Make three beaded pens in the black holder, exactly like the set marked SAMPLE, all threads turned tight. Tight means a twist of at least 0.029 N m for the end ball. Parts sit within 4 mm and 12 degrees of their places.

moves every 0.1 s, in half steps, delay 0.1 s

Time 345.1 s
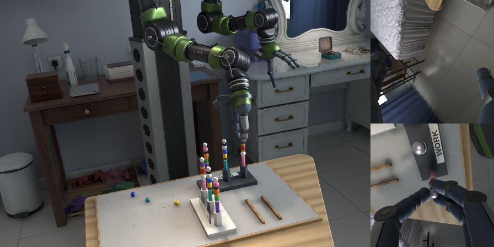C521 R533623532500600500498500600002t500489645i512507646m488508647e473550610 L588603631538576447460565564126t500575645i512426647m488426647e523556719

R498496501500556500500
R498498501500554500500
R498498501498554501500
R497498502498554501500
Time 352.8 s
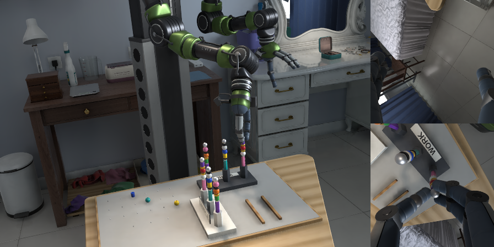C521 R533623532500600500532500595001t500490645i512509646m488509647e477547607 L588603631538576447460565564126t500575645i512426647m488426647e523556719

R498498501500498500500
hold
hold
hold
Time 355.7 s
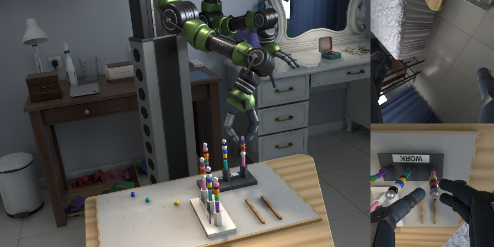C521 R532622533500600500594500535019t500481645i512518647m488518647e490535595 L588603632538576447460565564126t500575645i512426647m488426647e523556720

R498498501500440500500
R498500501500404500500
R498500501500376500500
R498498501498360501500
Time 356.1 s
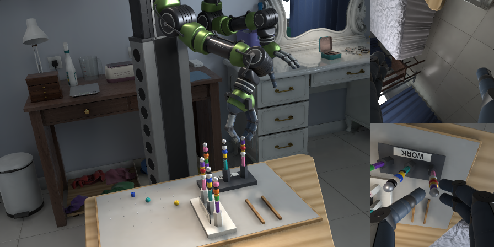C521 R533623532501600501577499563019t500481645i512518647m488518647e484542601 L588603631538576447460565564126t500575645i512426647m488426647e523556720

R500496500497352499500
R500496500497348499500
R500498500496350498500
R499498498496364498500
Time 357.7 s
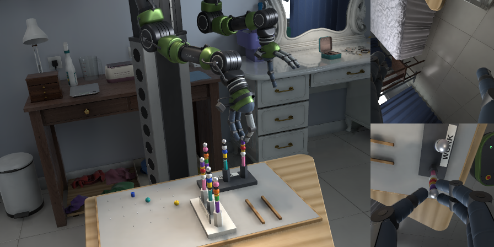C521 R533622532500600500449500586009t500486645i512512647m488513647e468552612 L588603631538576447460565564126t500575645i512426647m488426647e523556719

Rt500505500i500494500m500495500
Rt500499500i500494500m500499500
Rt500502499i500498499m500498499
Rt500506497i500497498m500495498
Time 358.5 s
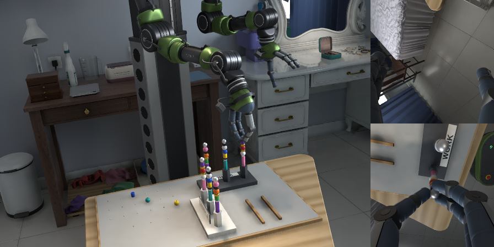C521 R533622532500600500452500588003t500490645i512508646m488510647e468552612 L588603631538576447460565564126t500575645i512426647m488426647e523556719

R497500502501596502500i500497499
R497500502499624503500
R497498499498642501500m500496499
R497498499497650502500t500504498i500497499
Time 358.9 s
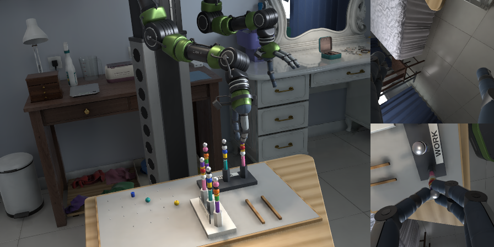C521 R533623533500600502507498600001t500490645i512508646m488510646e474549609 L588603632538576447460565564126t500575645i512426647m488426647e523556719

R497498499497652502500t500505498m500496499
R497496499497650502500
R496496500498638504500
R497496502499618503500
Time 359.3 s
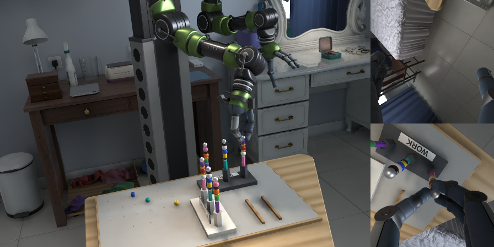C521 R533623532501600500575499566001t500490645i512507646m488510647e485541601 L588603632538576447460565564126t500575645i512426647m488426647e523556719

R495496503499582503500
hold
hold
Rt500503499i500499500m500497499
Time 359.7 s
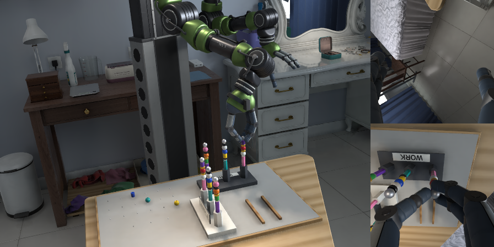C521 R532623532500600499593500536001t500490645i512507646m488510647e490535595 L588603631538576447460565564126t500575645i512426647m488426647e523556720

hold
hold
Rt500503499i500498499
hold
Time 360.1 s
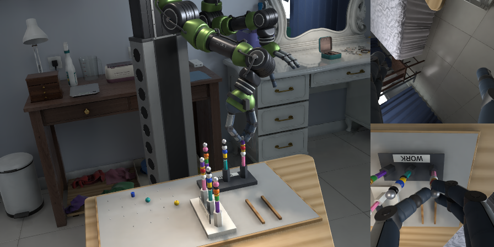C521 R532623532500600500594500535001t500490645i512507646m488510647e491535595 L588603631538576447460565564126t500575645i512426647m488426647e523556720

Rt500500499i500501499m500499499
Rt500495500i500506500m500504499
Rt500492501i500510501m500507500
Rt500492501i500510501m500507500
Rt500495500
Rt500498500i500502500m500502500
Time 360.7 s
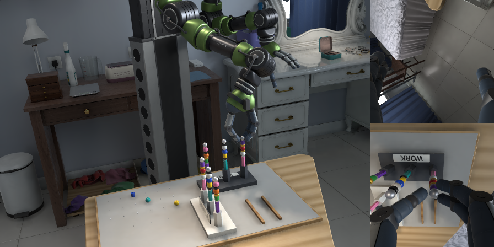C521 R532622532500600500594500535017t500482646i512516647m488516647e491535595 L588603632538576447460565564126t500575645i512426647m488426647e523556720

hold
R498498501500496500500
R498498501500470500500
R498498501500440500500
R500498500500404500500
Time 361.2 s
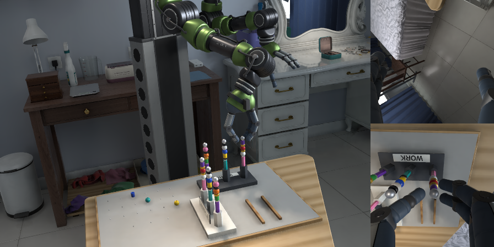C521 R532623532500600500591500542019t500481646i512518647m488517647e489537597 L588603631538576447460565564126t500575645i512426647m488426647e523556720

R500498500500376500500
R500498500500360500500
R498498501500352500500
R498496501497348499500
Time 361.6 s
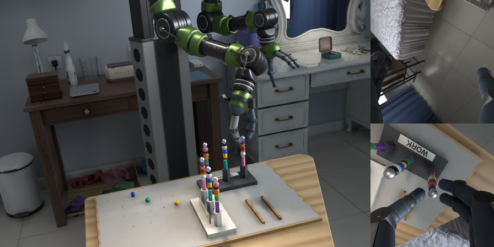C521 R533623532500600502549499587019t500481646i512518647m488517647e479546606 L588603632538576447460565564126t500575645i512426647m488426647e523556720

R500496500496350498500
R501496497496362498500
R501496497495384496500
R500496496495420496500
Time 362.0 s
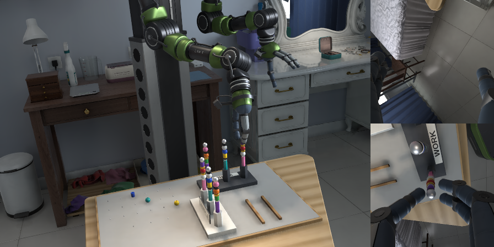C521 R533623533498600502474498596019t500481646i512518647m488517647e470551611 L588603632538576447460565564126t500575645i512426647m488426647e523556719

hold
hold
hold
hold
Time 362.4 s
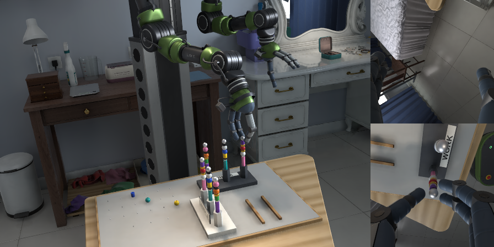C521 R533622532500600500450500586019t500481646i512518647m488517647e468552612 L588603631538576447460565564126t500575645i512426647m488426647e523556719

hold
Rt500504500i500496500m500496500
Rt500505500i500495500m500495500
Rt500505500i500495500m500495500
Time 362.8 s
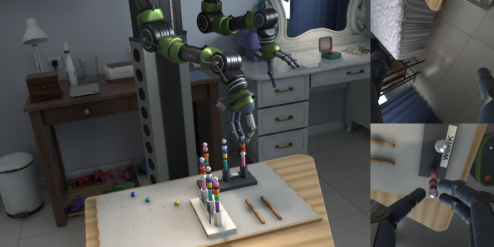C521 R533622532500600500449500586014t500484646i512515647m488515647e468552612 L588603631538576447460565564126t500575645i512426647m488426647e523556719

Rt500505500i500495500m500495500
Rt500505500i500495500m500495500
Rt500505500i500495500m500495500
Rt500501500i500494500m500495500
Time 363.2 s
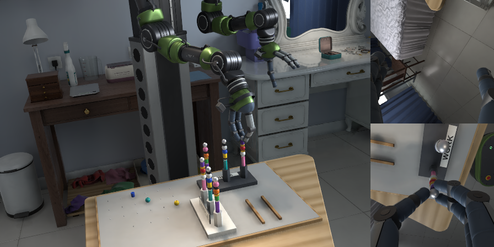C521 R533622532500600500449500586004t500489646i512510647m488510647e468552612 L588603632538576447460565564126t500575645i512426647m488426647e523556719

Ri500494500m500500499
Rt500505498i500497498m500497498
Rt500508497i500498498m500496498
R498498501500504500500i500499498m500496499
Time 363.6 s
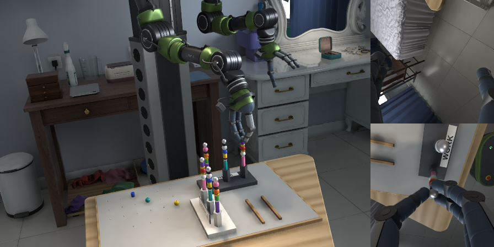C521 R533622532500600500449500586002t500490646i512508647m488509646e468552612 L588603632538576447460565564126t500575645i512426647m488426647e523556719

R498498501501530502500t500505498m500497499
R498498501503560501500i500497499m500496499
R498500504503596501500
R497498502500624500500
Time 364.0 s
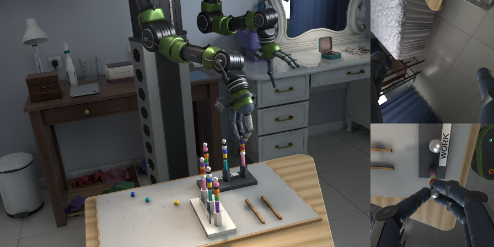C521 R533623532500600502471498596001t500490645i512508647m488510647e470551611 L588603631538576447460565564126t500575645i512426647m488426647e523556719

R497498502498642501500
R497498499497650502500
R497496499497652502500t500505498i500497498m500496498
R497496499498650504500i500496498m500495498
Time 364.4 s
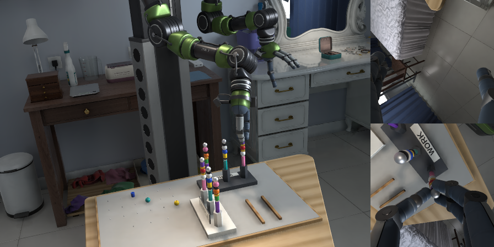C521 R533623533501600502545498589001t500491645i512508647m488509647e479546606 L588603632538576447460565564126t500575645i512426647m488426647e523556719

R496496500498638504500
R497496502499618505500
R495496503500582504500
hold
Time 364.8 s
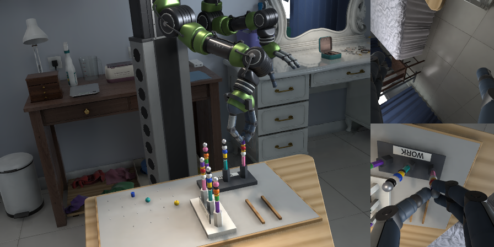C521 R532623532500600500590500543000t500491645i512507646m488509647e490536596 L588603631538576447460565564126t500575645i512426647m488426647e523556719

hold
Rt500504498i500499499m500496498
R498496504500502500500t500503499i500499500m500497499
hold
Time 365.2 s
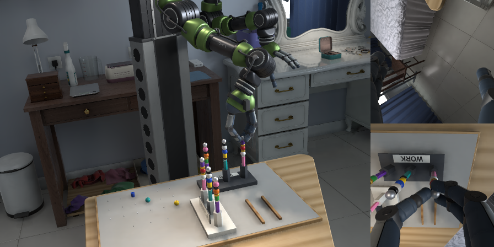C521 R532623532499600500594500535001t500491645i512507646m488509647e491534594 L588603632538576447460565564126t500575645i512426647m488426647e523556720

hold
hold
R498498501500510500500
R496498500500518500500t500500499i500503500m500500499
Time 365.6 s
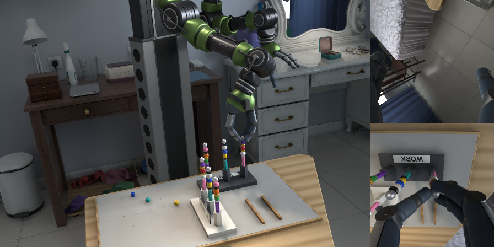C521 R532623533499600500594500534001t500490645i512507646m488510647e491534594 L588603632538576447460565564126t500575645i512426647m488426647e523556720

R496498500500524500500t500494500i500509501m500506500
R496500500500522500500t500489500i500513501m500510500
R496500500500516500500i500512501m500509500
Ri500507500
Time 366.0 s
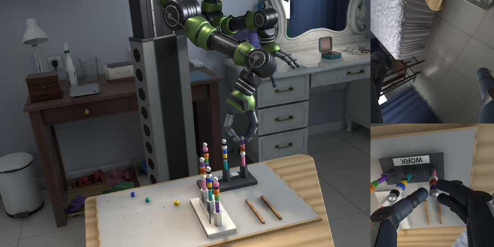C521 R532623532499600500597500524016t500483645i512516647m488516647e493532592 L588603632538576447460565564126t500575645i512426647m488426647e523556720

R497498502
hold
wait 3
Rt500503499i500497499m500498499
Rt500510497i500492498m500492498
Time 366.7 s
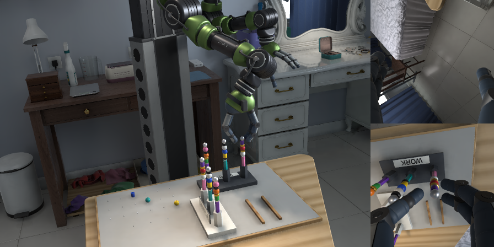C521 R532623532499600500598500522024t500479645i512520647m488520647e493531591 L588603632538576447460565564126t500575645i512426647m488426647e523556720

Rt500504499i500497499m500497499
Rt500510496i500492497m500491497
R499496503500488500500t500496502i500502501m500502501
R501496502500464500500
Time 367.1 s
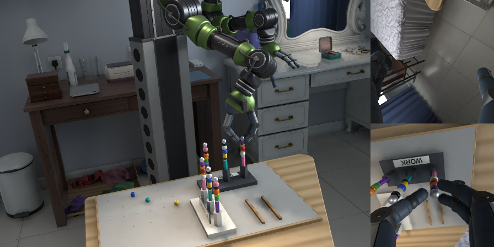C521 R532623532499600500598500522008t500488643i512513645m488513645e493531592 L588603632538576447460565564126t500575645i512426647m488426647e523556720

R502496503502432499500
R501496502501402497500
R499496503499382498500
R498496501497372499500
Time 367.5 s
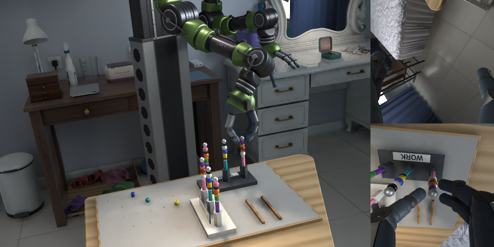C521 R532623532500600501584499555018t500482646i512517646m488517646e486540599 L588603631538576447460565564126t500575645i512426647m488426647e523556720

R498496501497368499500
R500498500497366499500
R500498500497364499500
R500498500497364499500
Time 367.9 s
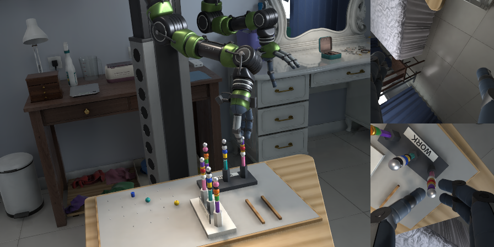C521 R533623533500600502529498596018t500482646i512517646m488517646e476548608 L588603632538576447460565564126t500575645i512426647m488426647e523556719

R499498498497374499500
R499498498496388498500
R499496498498416497500
R499496498498448497500
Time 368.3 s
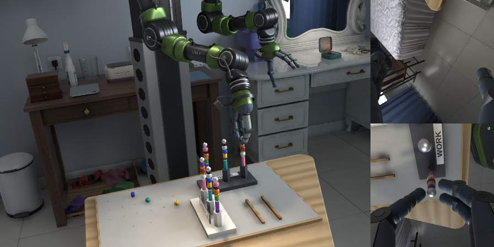C521 R533623533499600501464498593018t500482646i512517646m488517646e469552612 L588603632538576447460565564126t500575645i512426647m488426647e523556719

hold
hold
hold
hold
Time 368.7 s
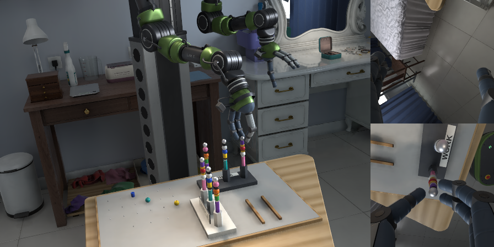C521 R533622532500600500450500586018t500482646i512517646m488517646e468552612 L588603631538576447460565564126t500575645i512426647m488426647e523556719

hold
Rt500505500i500496500m500496500
hold
Rt500505500i500495500m500495500
Rt500505500i500495500m500495500
